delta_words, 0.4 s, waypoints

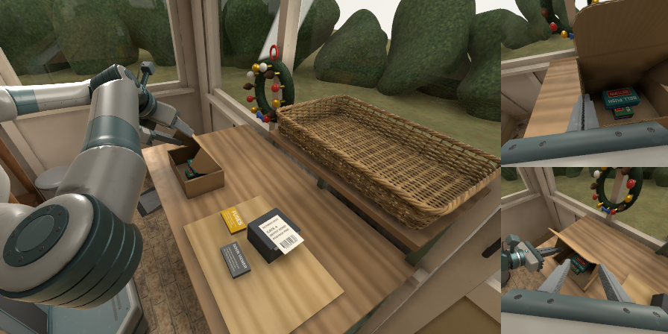R -212 347 637, 20 71 68, 92 11 -38, 69. L -291 521 840, 71 56 41, 49 1 -87, 2. Base. Camera 642, 2 61 79, 100 -3 0

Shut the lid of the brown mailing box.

R right 1 up 31 away 52 tipnear 2 ccw 21 tipleft 7 open 15 L right 0 tipaway 0 close 2 B500500500
